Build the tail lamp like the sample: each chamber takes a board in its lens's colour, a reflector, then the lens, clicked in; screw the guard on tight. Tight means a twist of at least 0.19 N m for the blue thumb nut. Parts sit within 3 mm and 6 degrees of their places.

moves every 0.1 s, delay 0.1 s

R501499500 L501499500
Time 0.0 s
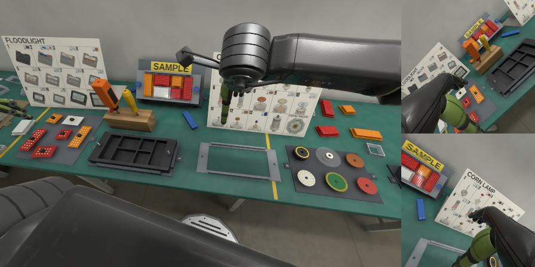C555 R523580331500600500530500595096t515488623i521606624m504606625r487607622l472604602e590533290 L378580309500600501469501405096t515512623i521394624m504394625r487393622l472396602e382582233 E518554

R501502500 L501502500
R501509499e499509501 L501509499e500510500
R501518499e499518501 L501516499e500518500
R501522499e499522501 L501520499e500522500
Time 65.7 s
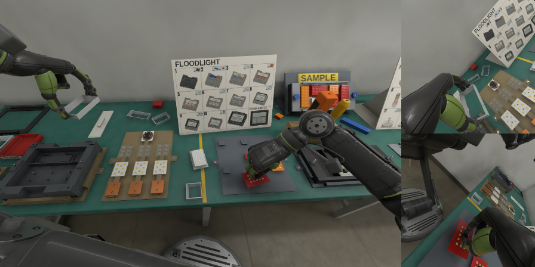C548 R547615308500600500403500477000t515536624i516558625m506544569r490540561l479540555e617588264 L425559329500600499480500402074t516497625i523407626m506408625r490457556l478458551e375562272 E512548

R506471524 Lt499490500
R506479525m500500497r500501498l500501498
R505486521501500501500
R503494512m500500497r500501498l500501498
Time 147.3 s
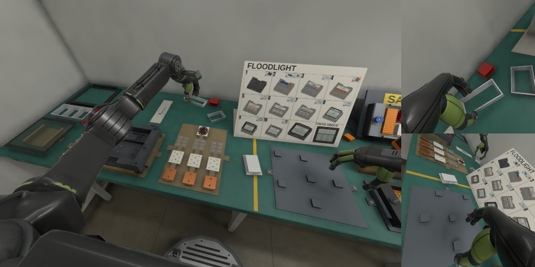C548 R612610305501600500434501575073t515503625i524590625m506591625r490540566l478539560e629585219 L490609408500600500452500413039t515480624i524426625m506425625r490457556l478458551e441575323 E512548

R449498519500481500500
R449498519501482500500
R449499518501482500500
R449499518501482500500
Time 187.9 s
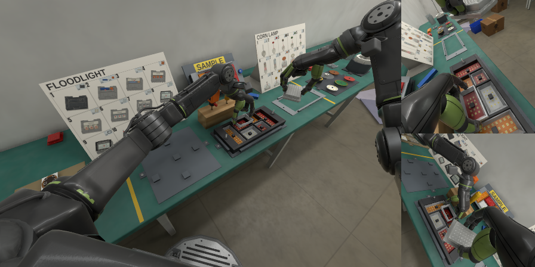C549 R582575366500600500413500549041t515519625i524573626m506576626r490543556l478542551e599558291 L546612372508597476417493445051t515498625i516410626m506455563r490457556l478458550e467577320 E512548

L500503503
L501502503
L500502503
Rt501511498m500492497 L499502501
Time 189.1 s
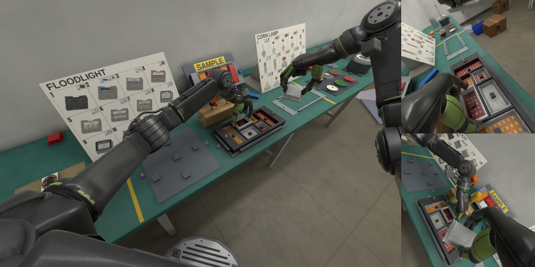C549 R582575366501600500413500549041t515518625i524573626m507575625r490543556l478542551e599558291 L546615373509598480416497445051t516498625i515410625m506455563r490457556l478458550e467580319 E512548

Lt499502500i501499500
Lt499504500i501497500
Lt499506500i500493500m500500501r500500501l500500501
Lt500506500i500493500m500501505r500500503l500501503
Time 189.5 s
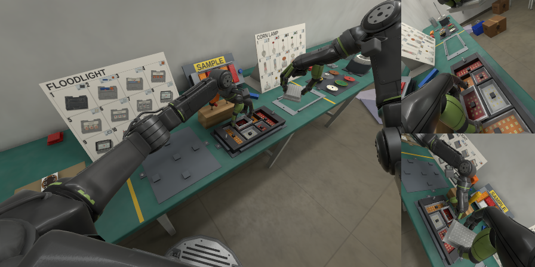C549 R582575366501600500413500549041t515518625i524573626m507575625r490543556l478542551e599558291 L546615373509598480416497445054t515501624i516408625m506455563r490457556l478458550e467580319 E512548

Lt500503500i499496500m500502507r500503505l501503504
Lm500501507r500502506l501501504
L498498499m500500506r500501503
L498494499m500499504r500500502l500500502
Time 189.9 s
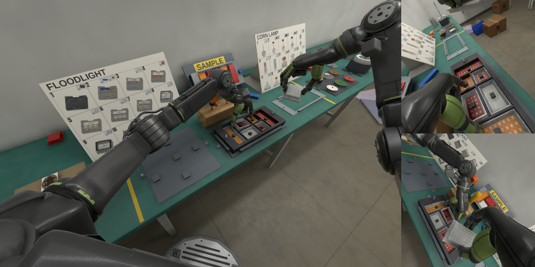C549 R582575366501600500413500549041t515518625i524573626m507575625r490543556l478542551e599558291 L546615373509598480416497445062t515506624i515401625m506457570r490460561l478461555e467580319 E512548

L499489499r500500502l500500502
L499483499m500500501
L499482499m500500501r500500502l500500502
L499488499r500500502
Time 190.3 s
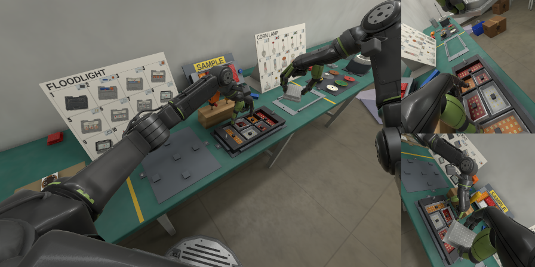C549 R582575366501600500413500549041t515518625i524573626m507575625r490543556l478542551e599558291 L546612373509598480416497445062t515506624i515401625m506456574r490460564l478460557e467578320 E512548

Lr500500502
Ll501500501
hold
L498499498t500492500i500509500l501501501
L497499497502500500500t500488500i500513500
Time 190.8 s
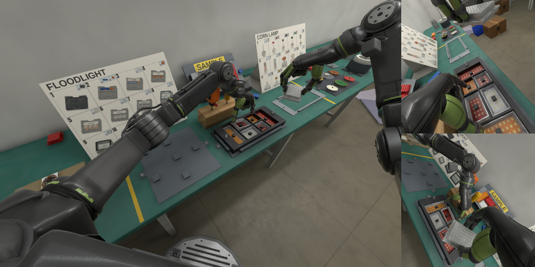C549 R582575366501600500413500549041t515518625i524573626m507575625r490543556l478542551e599558291 L546609373509598480416497445062t515506624i515401625m506456574r490460566l479460559e467577320 E512548

L495499497503500501500t500489500i500511500
L495499496503500502500t500490500i500512500
L494499496503500502500t500489500i500512500
L494499496504500501500t500490500i500512500
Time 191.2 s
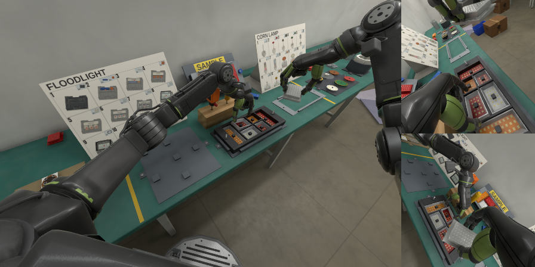C549 R582575366501600500413500549041t515518625i524573626m507575625r490543556l478542551e599558291 L545609372508598483417497445041t515492625i515416625m506456574r490460566l479461560e465578320 E512548

L494499495504500501500t500491500i500512500
L494499495504500502500t500491500i500512500
L494500496504500502500t500491500i500511500
L496502496504500502500t500489500i500506500
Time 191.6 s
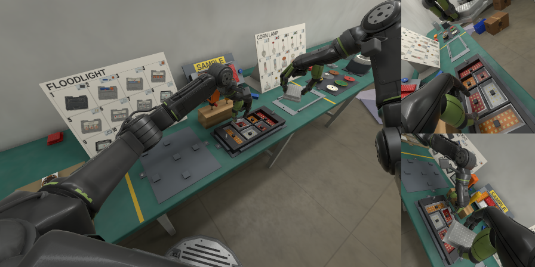C549 R582575366501600500413500549041t515518625i524573626m507575625r490543556l478542551e599558291 L542609371505599489417498445021t515480625i515432626m506456574r490460566l479461560e461580320 E512548

L497504497504500502500t500499499i500503499
L498504498504500501500t500494498i501507498m500500499r500500499l500500499
L498504498504500501500t500495500i500501500m499500500r500500501l500499500
L499504498503500502500t500496500i500502500m500500499r500500499
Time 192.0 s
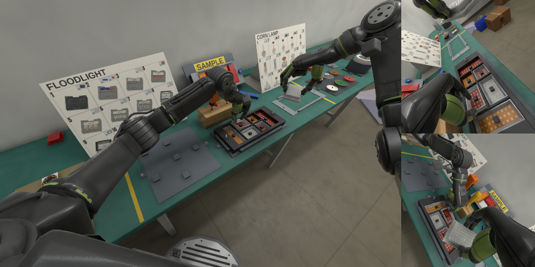C549 R582575366501600500413500549041t515518625i524573626m507575625r490543556l478542551e599558291 L541611371503600495417500445010t515473624i516440625m506456574r490460566l479461559e459582320 E512548

L499503499502500502500t501494499i501505499m500500498r500500498l500500498
L499502499502500501500t500501500i500499500m500500501r500499500l500501500e499498501
L499501498502500500500t500500501i500496501r500500501
L499500499i499495501l500500501
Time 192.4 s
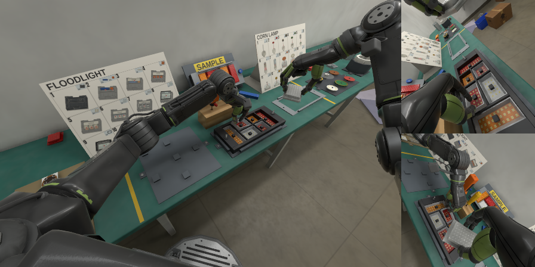C549 R582575366501600500413500549041t515518625i524573626m507575625r490543556l478542551e599558291 L541613370500600499417500445002t515467623i516444624m506456573r490460565l479461558e458583320 E512548

hold
hold
hold
L499500499
L499503499
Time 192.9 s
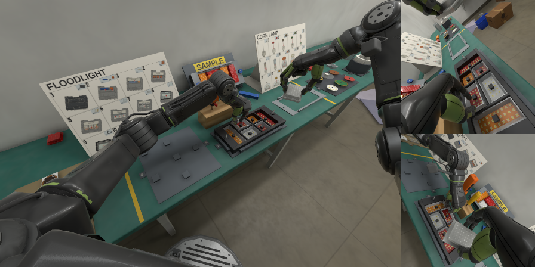C549 R582575366501600500413500549041t515518625i524573626m507575625r490543556l478542551e599558291 L541613370500600500417500445005t515468625i516439625m506456575r490460566l478461559e458583320 E512548

L499504499
L499504499
L499499499
hold
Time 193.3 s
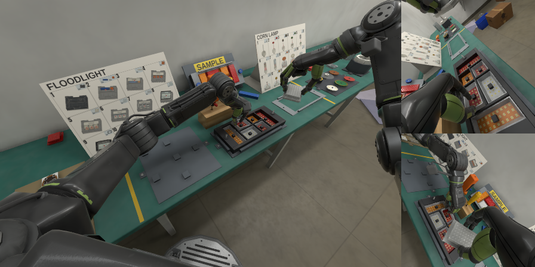C549 R582575366501600500413500549041t515518625i524573626m507575625r490543556l478542551e599558291 L541614371500600500417500445005t515467625i516439625m506456575r490460566l478461559e458583320 E512548

hold
hold
Lt500500499
hold
hold
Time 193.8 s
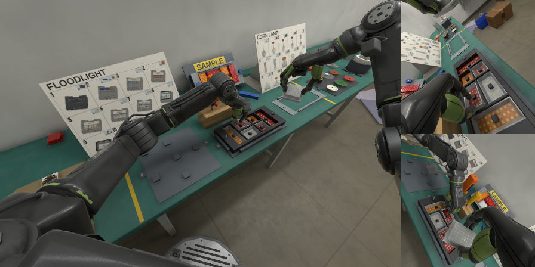C549 R582575366501600500413500549041t515518625i524573626m507575625r490543556l478542551e599558291 L541614370500600500417500445005t515467624i516439625m506456575r490460566l478461559e458583320 E512548

L499500499t500501500
L499501499
L501501500
L502500501t500501501
hold
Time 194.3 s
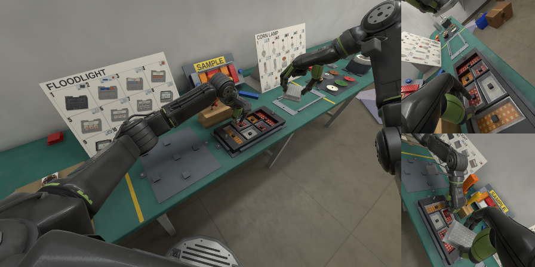C549 R582575366501600500413500549041t515518625i524573626m507575625r490543556l478542551e599558291 L542615371500600500417500445005t515468624i516439625m506456575r490460566l478461559e458583320 E512548

Lt500499500
Lt500499500
hold
L499499499
L499502500500501500500
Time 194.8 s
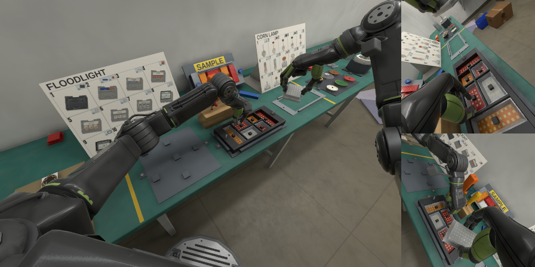C549 R582575366501600500413500549041t515518625i524573626m507575625r490543556l478542551e599558291 L542615371500600500417500445005t515468624i516439625m506456575r490460566l478461559e459583320 E512548

L499504500
L499505499
L499504498
hold
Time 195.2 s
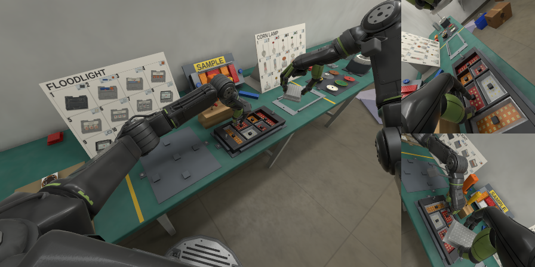C549 R582575366501600500413500549041t515518625i524573626m507575625r490543556l478542551e599558291 L542617371500600500416500445005t515468624i516439625m506456575r490460566l478461559e459584319 E512548

hold
L499498499
Rt502512498i500496499m499492498 L499492500
L499485500
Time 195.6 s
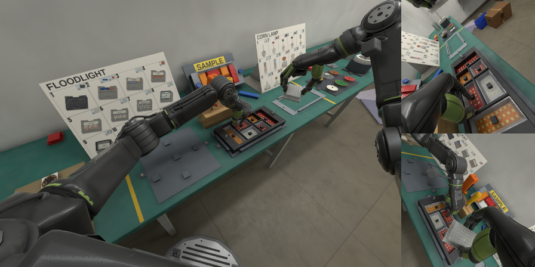C549 R582575366501600500413500549041t515518625i524573626m506575625r490543556l478542551e599558291 L542617371500600500416500445005t515467624i516439625m506456575r490460566l478461559e459584319 E512548

L499483499500499500500
L499485499
L499491499
hold
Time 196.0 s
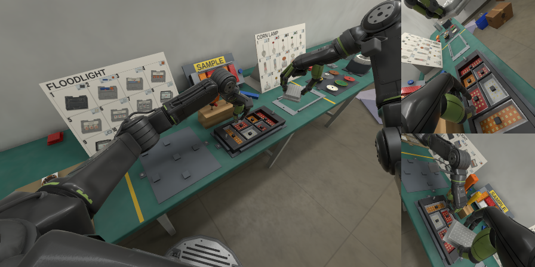C549 R582575366501600500413500549041t516518625i524573625m506575626r490543556l478542551e599558291 L542611371500600500417500445005t515467624i516439625m506456575r490460566l478461559e459582320 E512548

hold
hold
Le506506497
Le510512494
Le512514492
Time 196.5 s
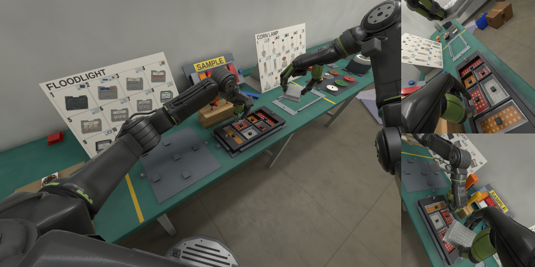C549 R582575366501600500413500549041t516518624i524573625m506575626r490543556l478542551e599558291 L542611371500600500417500445005t515467624i516439625m506456575r490460566l478461559e460582320 E512548

Rt500511498 Le514513492
Le511509494
hold
hold
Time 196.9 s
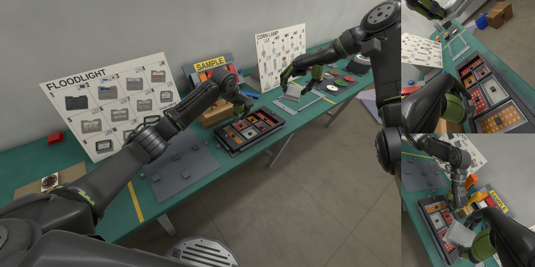C549 R582575366501600500413500549041t516518624i524573625m506575626r490543556l478542551e599558291 L542611371500600500417500445005t515467624i516439625m506456575r490460566l478461559e464588317 E512548

R490508497500504500500 L487496494501500501500t500505500i499495500
R481519495499509500500t500516497i499493499m500490497 L474494488502500501500t500517500i499483500
R473531493499513499500t500517497 L461495483503500501500t500528500i499472500
R467536491499515499500t500518497i499492499m500489497 L453497479503500502500t500524500i500476500
